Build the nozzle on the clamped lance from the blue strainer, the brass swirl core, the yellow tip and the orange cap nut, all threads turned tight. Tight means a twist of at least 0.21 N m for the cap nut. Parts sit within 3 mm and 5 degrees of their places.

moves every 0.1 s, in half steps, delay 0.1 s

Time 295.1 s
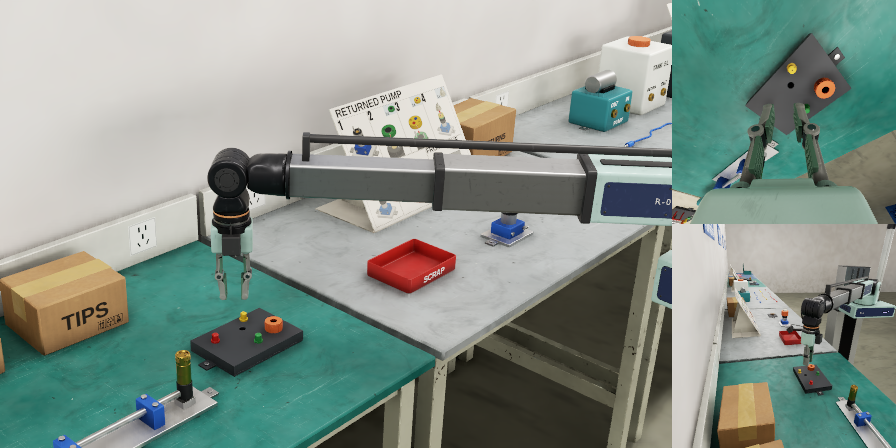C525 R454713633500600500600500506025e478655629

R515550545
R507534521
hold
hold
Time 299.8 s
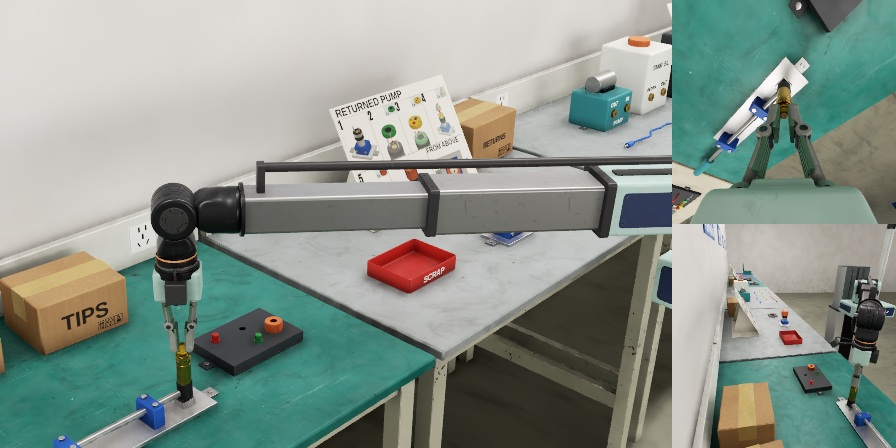C525 R437707578500600500600500506010e461651583

hold
hold
R500502500500500500515
hold
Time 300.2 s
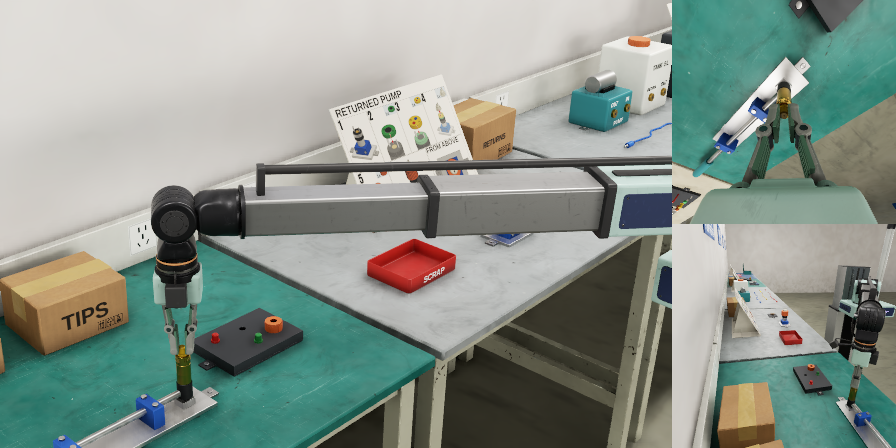C525 R437708578500600500600500506010e461651583

hold
hold
hold
hold
R501482502
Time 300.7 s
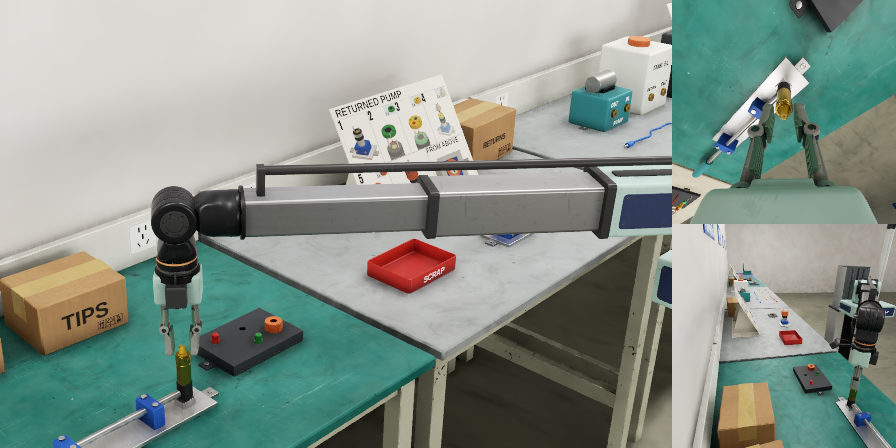C525 R437708578500600500600500506025e461652583

R506466508500498500504
R519460530500496500500
R533468554500494500509
R550482582500490500500
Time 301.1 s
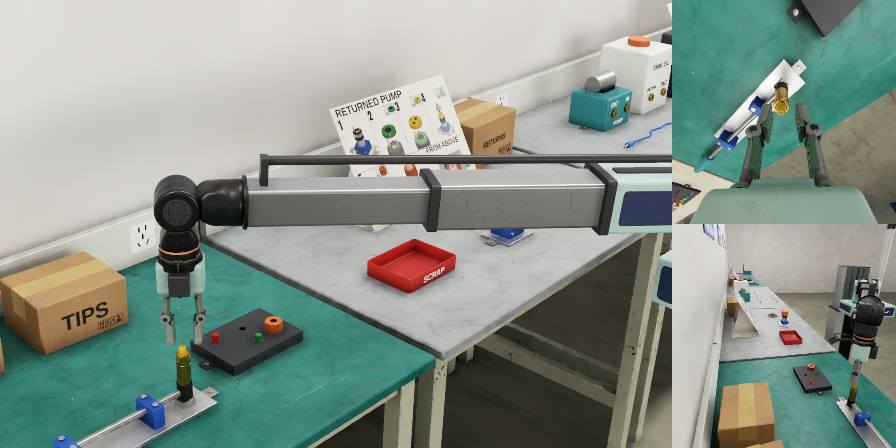C525 R439703582500600500600500507034e464647586

R562492602500488500506
R570502610500486500500
R573510615500486500505
R573518615500486500500
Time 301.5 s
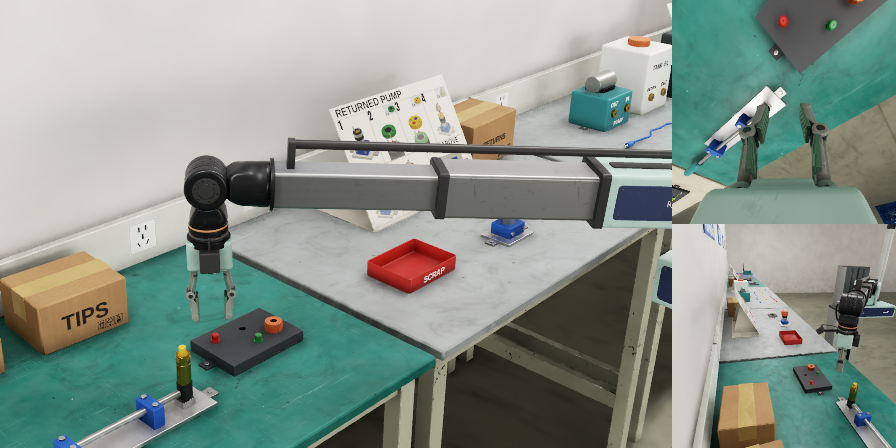C525 R450702600500600500599500515046e475646602

R573524615500486500500
R571532614500486500500
R568540609500486500500
R564554602502488501500
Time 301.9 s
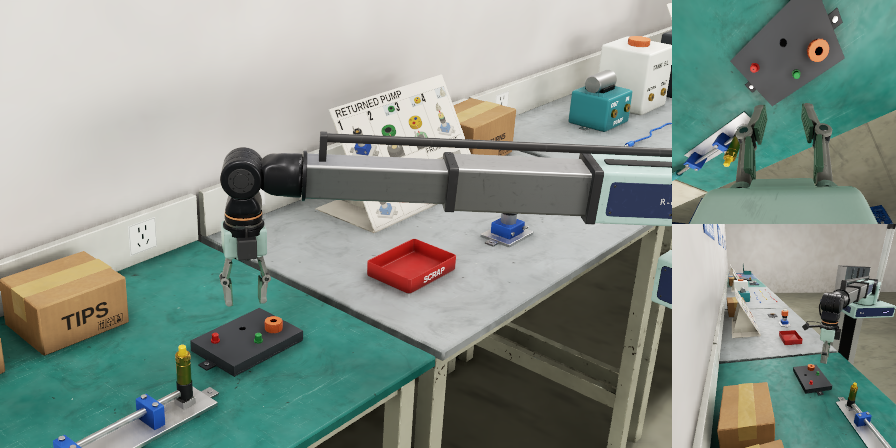C525 R461706617500600499598500522046e485649615

R555564589502488501500
R540566565
R524558540500494500500
R512540518
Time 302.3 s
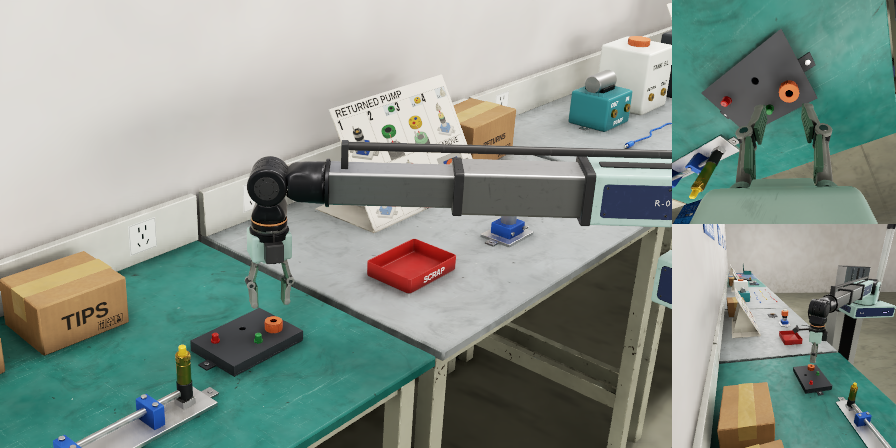C525 R470718632500600500596500528046e495660630

hold
hold
hold
hold
R500514500
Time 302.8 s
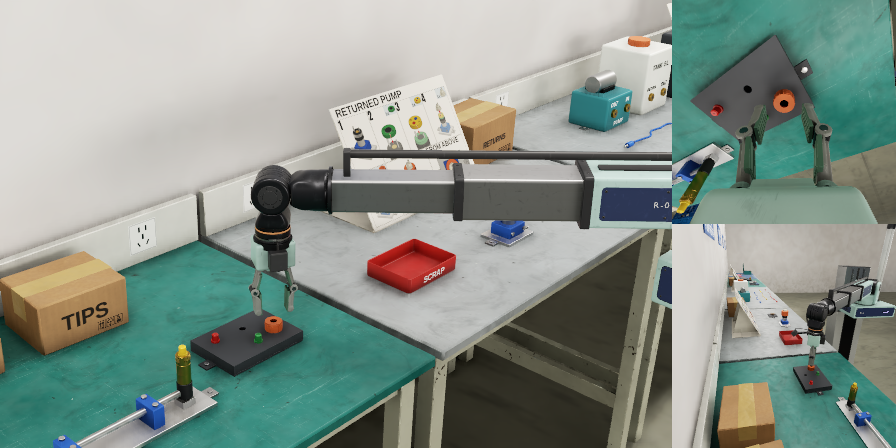C525 R471720632500600500596500529046e496662631

R500528500
R500536500
R500534500
R500530500
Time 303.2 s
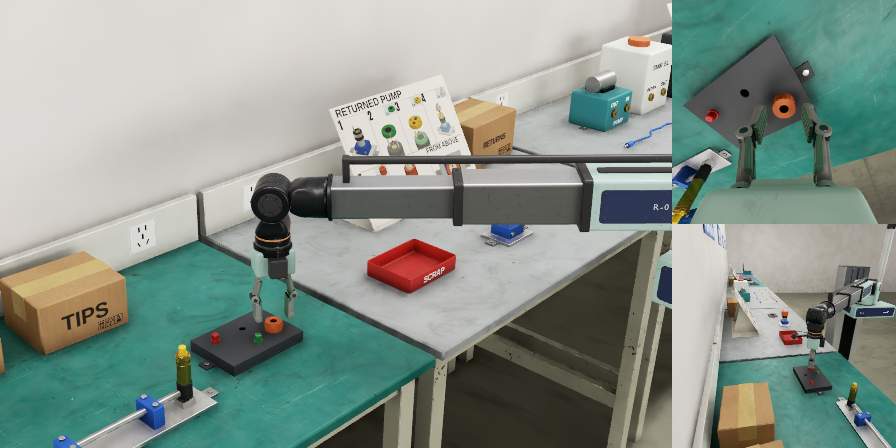C525 R471724632500600500596500529046e496666631

R500528500
R500520500
hold
hold
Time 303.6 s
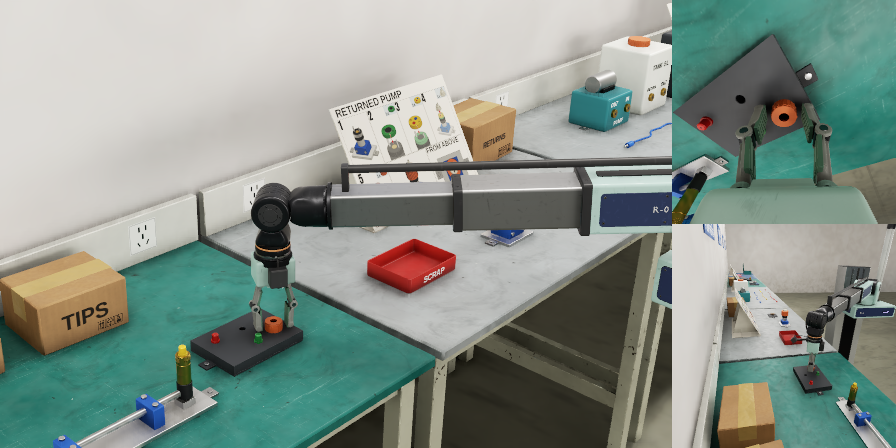C525 R471729632500600500596500529046e496670631

R500500500500500500460
R500500500500500500460
R500500500500500500460
R500500500500500500460
R500500500500500500469
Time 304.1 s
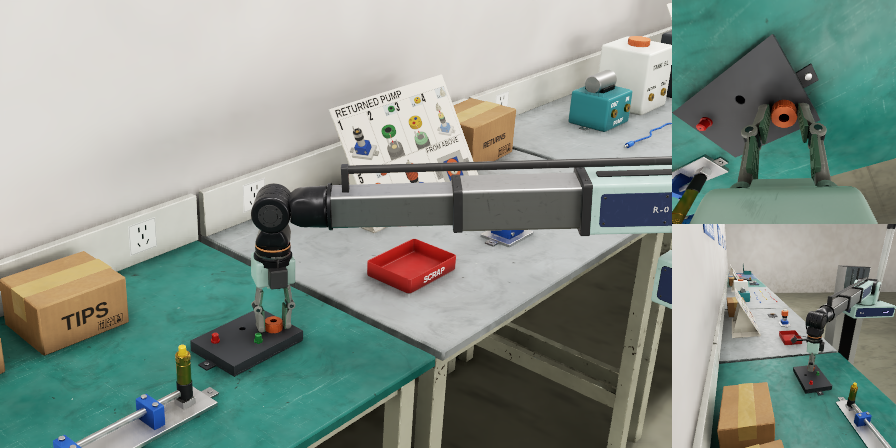C525 R471729632500600500596500529031e496670631

hold
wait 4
R501478498500492500500
R497456495500484500500
R488430482500472500500
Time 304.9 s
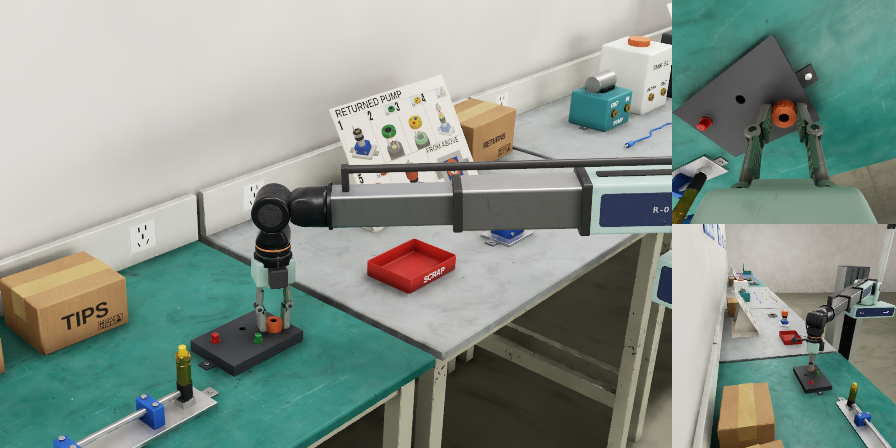C525 R471728632500600500595500530030e496669631

R478418467500464500500
R467416447501456498500
R460424433501454498500
R453436421500452500500
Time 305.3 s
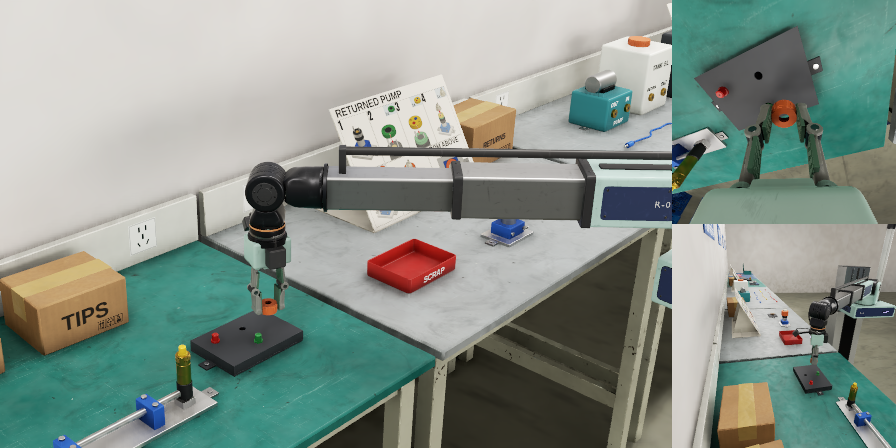C525 R467714626500600500586500550030e491655624

R448448416500452500500
R445456411500452500500
R442464408500452500500
R441472405500452500500
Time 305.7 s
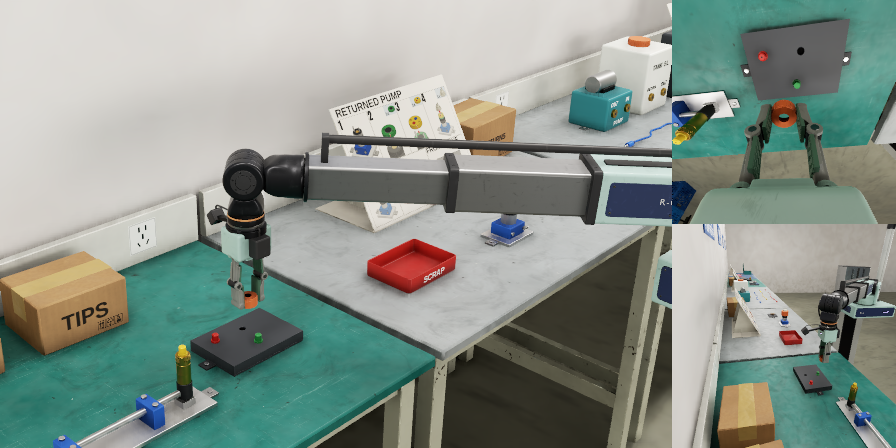C525 R459705614500600500572500570030e484650615

R441476405500452500500
R441484403500452500500
R441488403498452499500
R441496403498454499500
